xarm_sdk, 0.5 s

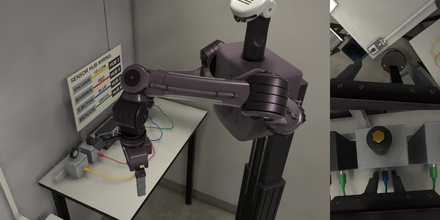R 277 -681 49, 24 -25 -94, -72 -70 0, 30. L 527 227 500, 0 0 -100, 0 -100 0, 110. Base. Camera 652 844 1146, -27 -78 -57, -95 32 0
right.set_servo_cartesian([277.0, -680.7, 49.0, 179.9, -20.2, -45.9])
right.set_gripper_position(229)
left.set_servo_cartesian([526.9, 226.9, 500.2, -180.0, 0.1, 0.0])
left.set_gripper_position(850)
base.move(0.0, 0.0, 0.0)

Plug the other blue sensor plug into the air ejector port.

right.set_servo_cartesian([264.9, -667.7, 91.7, 179.9, -20.2, -45.9])
right.set_gripper_position(538)
left.set_servo_cartesian([527.4, 226.4, 500.0, -180.0, 0.0, 0.0])
base.move(-0.1, 0.1, 0.0)
